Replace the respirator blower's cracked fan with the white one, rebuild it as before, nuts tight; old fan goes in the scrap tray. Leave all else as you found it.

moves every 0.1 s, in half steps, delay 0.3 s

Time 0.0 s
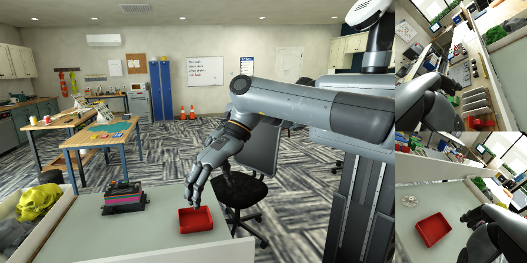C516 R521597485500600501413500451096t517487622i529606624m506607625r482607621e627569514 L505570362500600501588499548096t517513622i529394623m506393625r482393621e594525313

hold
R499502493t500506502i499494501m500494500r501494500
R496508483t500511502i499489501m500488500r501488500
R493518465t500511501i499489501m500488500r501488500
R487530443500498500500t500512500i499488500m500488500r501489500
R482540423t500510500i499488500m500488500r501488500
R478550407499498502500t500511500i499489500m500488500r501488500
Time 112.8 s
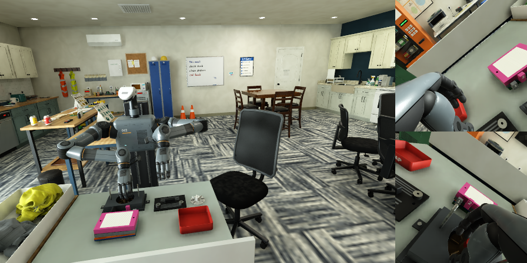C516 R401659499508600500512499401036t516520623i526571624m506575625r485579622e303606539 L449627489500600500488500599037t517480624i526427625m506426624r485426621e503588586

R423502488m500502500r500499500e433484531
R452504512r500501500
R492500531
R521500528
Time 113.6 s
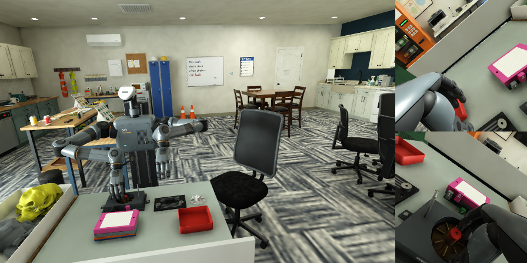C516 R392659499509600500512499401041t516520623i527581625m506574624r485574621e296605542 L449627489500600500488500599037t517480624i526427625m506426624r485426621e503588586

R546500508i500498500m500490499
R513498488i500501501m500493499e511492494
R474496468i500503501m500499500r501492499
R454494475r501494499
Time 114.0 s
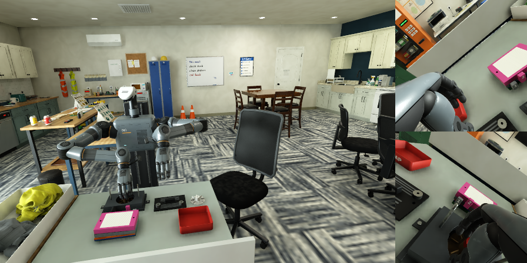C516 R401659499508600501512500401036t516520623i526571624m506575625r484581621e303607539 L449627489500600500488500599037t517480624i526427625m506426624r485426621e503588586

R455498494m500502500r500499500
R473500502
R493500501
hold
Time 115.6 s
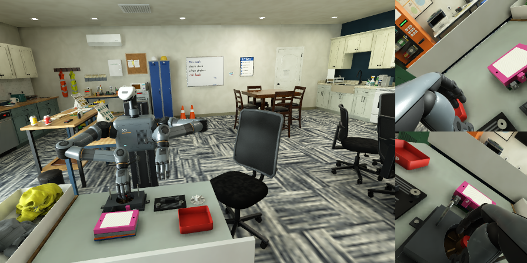C516 R399659499508600500511500401039t516520623i526574625m506578625r485578621e301606540 L449627489500600500488500599037t517480624i526427625m506426624r485426621e503588585

R418504488m500501500r500499500 L494500500
R443504513
R481500529 L498498499
R528498527 L504500502
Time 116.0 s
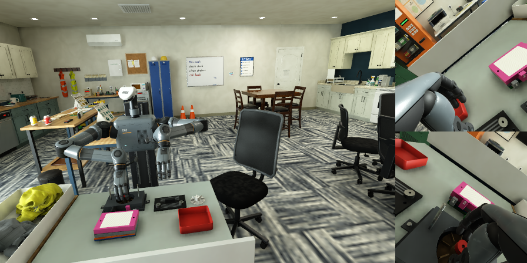C516 R394659495508600501513500401036t516520623i526574624m506573625r485573621e300604540 L450627489500600500487500599037t517480624i526427625m506426624r485426621e503588586

R561500519
R581500518i499492499 L502500501
R576500514i499492499e565508473
R532498491i500498500m500492499e529498488 L503498503
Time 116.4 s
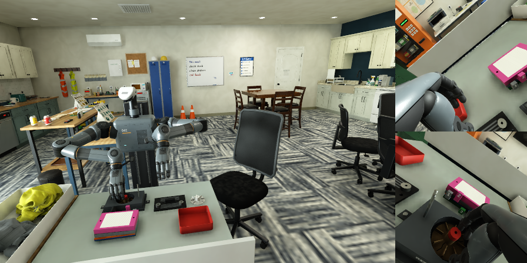C516 R392659498509600500511499401041t516520623i527581625m506574624r485574621e294605543 L449627489500600500487500599037t517480624i526427625m506426624r485426621e503588585

R482498471e485490505
R437500470m500499500r500495499e446484521
R419502486i500501500r500499500e433488531
R443502513
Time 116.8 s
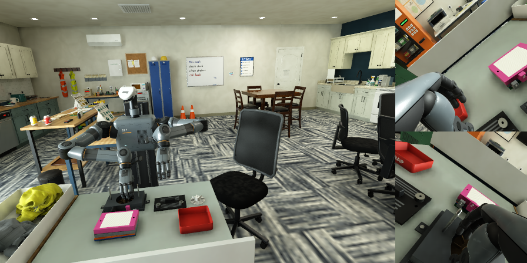C516 R400659496508600501512500401036t516520623i526573624m506573624r485575621e303605539 L450627489500600500487500599037t517480624i526427625m506426624r485426621e503588586

R481500529 L498498499
R530500527 L502500501
R564502518
R583502519i499493500
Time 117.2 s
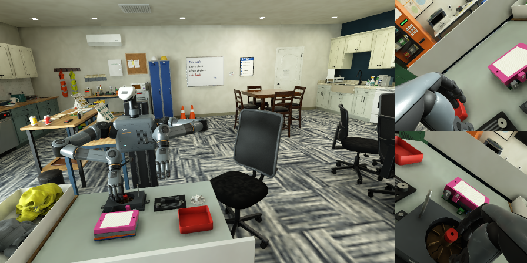C516 R388659497509600501512500401037t516520623i526574625m506573624r485574621e293604543 L449626489500600500487500599037t517480624i526427625m506426624r485426621e503588586

R576500514i499492500e565508473
R532498491i500498500m500492499e527494487 L505498504
R482496471m500498500
R437498470i500501500r500495499 L497498501
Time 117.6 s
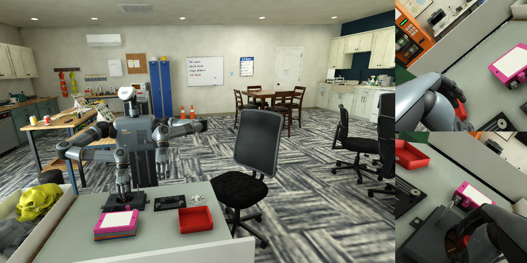C516 R399659499508600501511500401039t516520623i526574625m506578625r485578621e301607540 L449627489500600500487500599037t517480624i526427625m506426624r485426621e503588585

R419504486i500501500r500499500
R443504513
R481500531r500501500 L498500499
R528500527e520498489 L502500501
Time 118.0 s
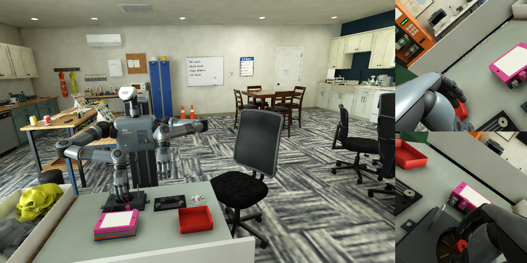C516 R394659495508600501512500401036t516520623i526573625m506573625r485573621e300605540 L450626489500600500487500599037t517480624i526427625m506426624r485426621e503588586

R564500518e553506472
R584500517i499493499e569516468
R576500514i499492499e565510473
R532498491i500498499m500493498e529500488 L505500504
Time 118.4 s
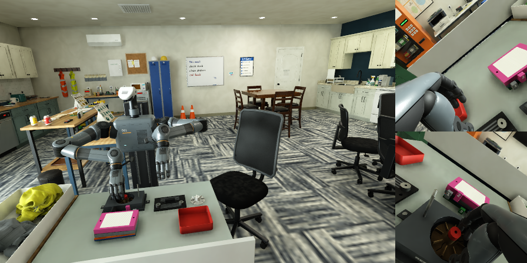C516 R393659498508600500511499401041t516520623i526579625m506576625r485574621e298605541 L449626489500600500487500599037t517480624i526427625m506426624r485426621e503588585

R482496471i500501500m500498499r501494500
R437500470r500495500 L497498501
R419504486r500499500
R444504509
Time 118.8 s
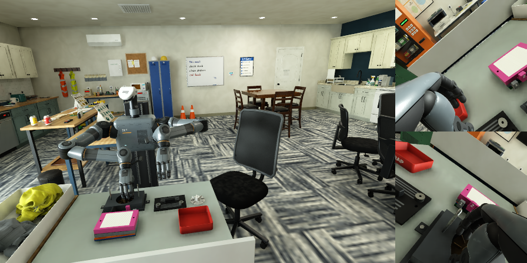C516 R402659497508600501512500401036t516520623i526572624m506573624r485576621e305606538 L450627489500600500487500599037t517480624i526427625m506426624r485426621e503588586

R484500524 L498500499
R529498523 L503500499
R561500514i500499500e550504473
R582500510i500495500 L502500501
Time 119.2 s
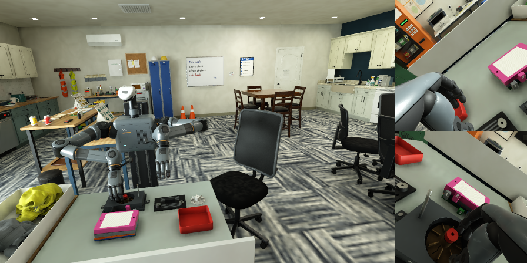C516 R388659497509600501512500401037t516520623i526575624m506573624r485574621e293605544 L449626489500600500487500599037t517480624i526427625m506426624r485426621e503588585

R578498504i499495500 L503500503
R539496490i500499500
R492494477
R455496479
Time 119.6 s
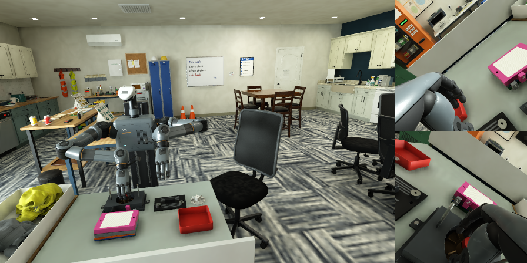C516 R400659498508600501512500401038t516520623i526574625m506575625r485576621e302606539 L449627489500600500487500599037t517480624i526427625m506426624r485426621e503588585

R441500491
R460500498
hold
hold
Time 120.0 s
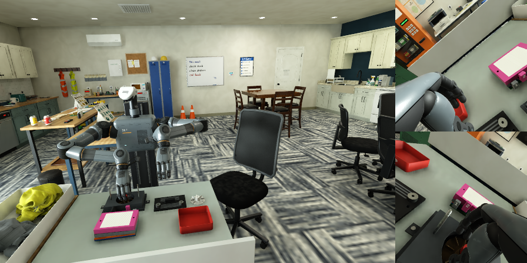C516 R397658495509600501512500401037t516520623i526574625m506574624r485574621e303606539 L450627489500600500487500599037t517480624i526427625m506426624r485426621e503588586

hold
hold
hold
R500500500501510503500t500505500i499495500m500495500r501494500
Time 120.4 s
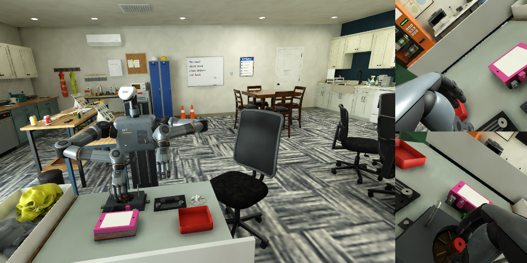C516 R394658495509600501512500401037t516520623i526574625m506574624r485574621e298606541 L450627489500600500487500599037t517480624i526427625m506426624r485426621e503588586

R501502498500520506500t500510500i499489500m500489500r501489500e524498488
R503502497499524508500t500511500i499488500m500489500r501488500
R503502499501526509500t500502500i500498500m500499500r500495500
R501502498501526507500t501503499i500499499m500501500r500496500
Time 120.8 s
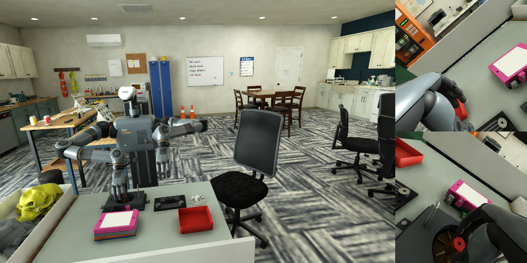C516 R394659495507600501507500400032t516522623i526571625m506571624r485571621e299606541 L450626489500600500487500599037t517480624i526427625m506426624r485426621e503588586

R501502498500522506500t501509497i500496498m500499499
R501502498500512504500t502515496i499492498m500496499
hold
Rm500497499r500499500
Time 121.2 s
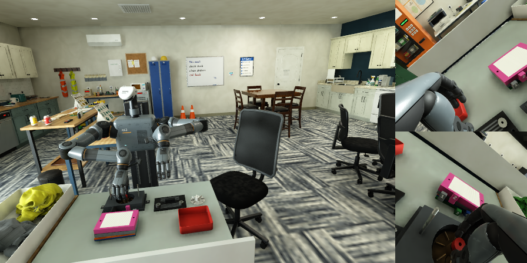C516 R394659494502600500488501401021t517528623i525565624m506566624r486562621e306606538 L450626489500600500487500599037t517480624i526427625m506426624r485426621e503588586

R498500499500498500500t502513497i499493498m500496499r500498500
R500500500500484500500
R500498500500468500500i499492498e474486506
R498498499500462500500
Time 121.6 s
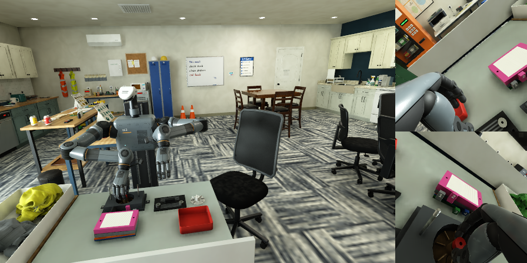C516 R394659494500600501485501401016t517531623i525563624m506564624r486561621e309607537 L450626489500600500487500599037t517480624i526427625m506426624r485426621e503588586

R498498499500462500500
R500498500500462500500
R500498500500462500500
R500498500500460500500
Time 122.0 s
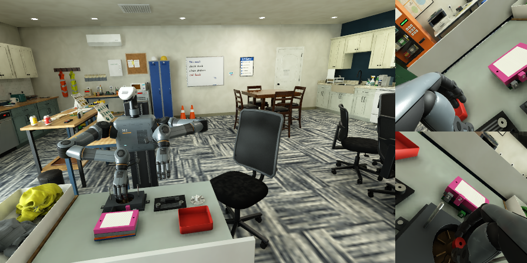C516 R394659494500600501511501401016t517531623i525563624m506564624r486559621e303604539 L450626489500600500487500599037t517480624i526427625m506426624r485426621e503588586

R500496500500464500500
R498494499501478498500e484486507
R500492500
R500488500500500500500
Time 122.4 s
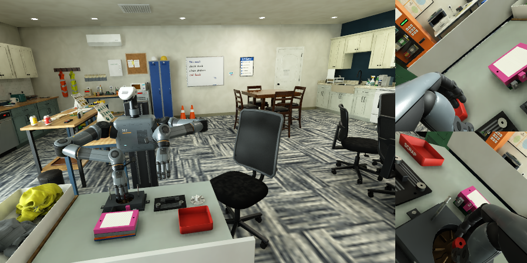C516 R394658494499600500536500407016t517531623i525563624m506564624r486559621e298603541 L450626489500600500487500599037t517480624i526427625m506426624r485426621e503588586

R500486500
hold
R499496502
hold
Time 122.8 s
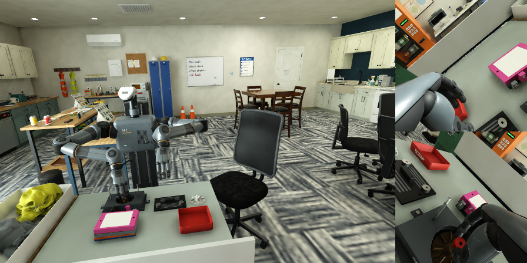C516 R394656494500600500542500409016t517531623i525563624m506564624r486559621e296601541 L450626489500600500487500599037t517480624i526427625m506426624r485426621e503588586

R500500500
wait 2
R500488500
R500474500
R499452502
